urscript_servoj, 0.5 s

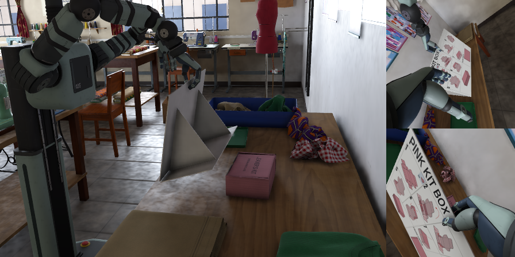R joints 137 2 51 82 48 -26 -18, 551 -8 321, -17 -4 -98, 96 22 -18, 0, tips 12 36 104, 17 47 104, 2 44 105, -10 41 101. L joints 129 73 91 125 75 -28 -76, 389 231 349, 1 0 -100, -61 79 0, 81, tips 12 11 103, 18 -88 105, 3 -90 106, -11 -90 102. Torso joints 743. Base. Camera 896 -1311 577, -24 93 -29, 97 24 -4
servoj([2.3962, 0.0418, 0.8836, 1.4319, 0.8370, -0.4605, -0.3178]) # right
rq_move(255) # right
set_thumb([0.012, 0.036, 0.104]) # right
set_index([0.017, 0.047, 0.104]) # right
set_middle([0.002, 0.044, 0.105]) # right
set_ring([-0.010, 0.041, 0.101]) # right
servoj([2.2544, 1.2682, 1.5877, 2.1802, 1.3026, -0.4808, -1.3267]) # left
rq_move(0) # left
set_thumb([0.012, 0.011, 0.103]) # left
set_index([0.018, -0.088, 0.105]) # left
set_middle([0.003, -0.090, 0.106]) # left
set_ring([-0.011, -0.090, 0.102]) # left
set_torso([0.743])
set_base([0.000, 0.000, 0.0000])

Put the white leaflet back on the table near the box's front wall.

servoj([2.3798, 0.0712, 0.8923, 1.5265, 0.8010, -0.3892, -0.3132]) # right
rq_move(254) # right
set_thumb([0.010, 0.061, 0.091]) # right
set_index([0.017, 0.032, 0.097]) # right
set_middle([0.004, 0.037, 0.101]) # right
set_ring([-0.009, 0.037, 0.099]) # right
servoj([2.2545, 1.2695, 1.5879, 2.1811, 1.3029, -0.4810, -1.3268]) # left
rq_move(2) # left
set_thumb([0.013, 0.010, 0.104]) # left
set_index([0.018, -0.089, 0.104]) # left
set_middle([0.003, -0.089, 0.105]) # left
set_ring([-0.010, -0.090, 0.102]) # left
set_base([0.000, 0.000, 0.0001])
